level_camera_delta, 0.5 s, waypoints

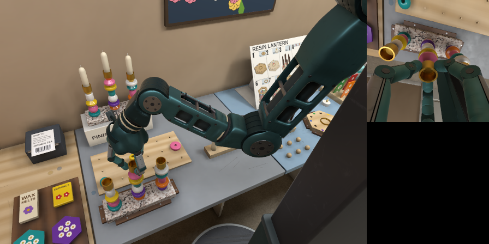R -123 534 397, 0 100 0, 99 0 15, 24, tips 0 -20 153, 18 10 152, -19 11 152. Base. Camera 730, 2 68 73, 100 -3 0

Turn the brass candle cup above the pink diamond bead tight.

R500500499500463500507t500497499i503501500m497502500 B500500501
